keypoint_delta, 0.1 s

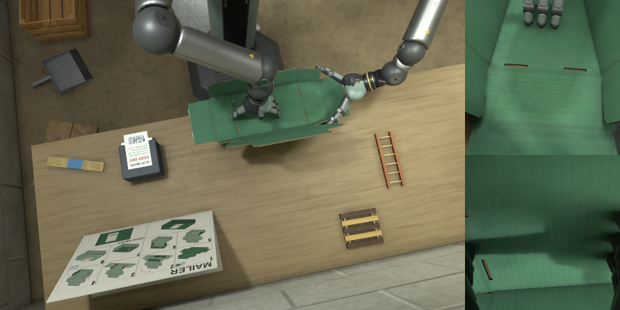R 84 1133 372, 1 100 -2, 98 -1 18, 126, tips 0 -77 144, 23 75 146, 0 75 146, -23 74 146. L 304 1110 419, -85 50 -16, -19 0 98, 126, tips 0 102 125, 23 -98 131, 0 -103 129, -23 -87 138. Base. Camera 2009, 0 98 20, 100 0 0

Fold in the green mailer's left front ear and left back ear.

R498513504498498501498500502t500502501i500498502m500499500r500499501 L500499504500499501500500500t500500500i500499499m500500500r500503502 B500500500
